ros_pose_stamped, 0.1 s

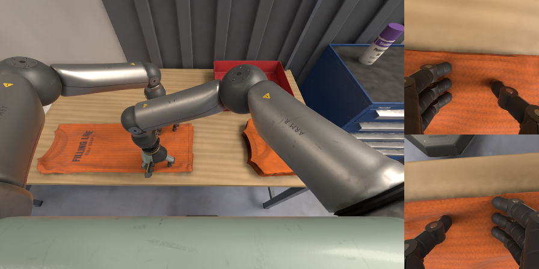R 393 178 822, 0 1 -100, 0 100 1, 52, tips 0 -36 145, 23 35 146, 0 34 146, -23 34 147. L 577 173 821, 0 0 -100, 0 -100 0, 52, tips 0 36 145, 23 -34 147, 0 -34 147, -23 -34 147. Base. Head 0 57. Camera 124 2 1480, 54 0 -84, 0 -100 0
right_pose: {position: {x: 0.3928, y: 0.1779, z: 0.8218}, orientation: {x: 0.002, y: -1.000, z: -0.003, w: 0.001}}
right_gripper: {position: 0.0520}
right_thumb: {thumb_x: 0.0000, thumb_y: -0.0356, thumb_z: 0.1449}
right_index: {index_x: 0.0230, index_y: 0.0347, index_z: 0.1464}
right_middle: {middle_x: 0.0000, middle_y: 0.0341, middle_z: 0.1462}
right_ring: {ring_x: -0.0230, ring_y: 0.0339, ring_z: 0.1466}
left_pose: {position: {x: 0.5765, y: 0.1732, z: 0.8214}, orientation: {x: 1.000, y: 0.000, z: 0.000, w: 0.001}}
left_gripper: {position: 0.0522}
left_thumb: {thumb_x: 0.0000, thumb_y: 0.0356, thumb_z: 0.1448}
left_index: {index_x: 0.0230, index_y: -0.0342, index_z: 0.1466}
left_middle: {middle_x: 0.0000, middle_y: -0.0343, middle_z: 0.1465}
left_ring: {ring_x: -0.0230, ring_y: -0.0340, ring_z: 0.1465}
base: {forward: 0.0000, left: 0.0000, turn_left: 0.000}
head: {pan: 0.000, tilt: 1.000}

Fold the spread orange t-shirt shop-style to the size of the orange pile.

right_pose: {position: {x: 0.3927, y: 0.1778, z: 0.8196}, orientation: {x: 0.002, y: -1.000, z: -0.002, w: 0.001}}
right_gripper: {position: 0.0529}
right_thumb: {thumb_x: 0.0000, thumb_y: -0.0360, thumb_z: 0.1450}
right_index: {index_x: 0.0230, index_y: 0.0331, index_z: 0.1472}
right_middle: {middle_x: 0.0000, middle_y: 0.0341, middle_z: 0.1472}
right_ring: {ring_x: -0.0230, ring_y: 0.0342, ring_z: 0.1467}
left_pose: {position: {x: 0.5765, y: 0.1736, z: 0.8183}, orientation: {x: 1.000, y: 0.000, z: -0.001, w: 0.003}}
left_gripper: {position: 0.0538}
left_thumb: {thumb_x: 0.0000, thumb_y: 0.0359, thumb_z: 0.1449}
left_index: {index_x: 0.0230, index_y: -0.0343, index_z: 0.1467}
left_middle: {middle_x: 0.0000, middle_y: -0.0342, middle_z: 0.1467}
left_ring: {ring_x: -0.0230, ring_y: -0.0350, ring_z: 0.1472}
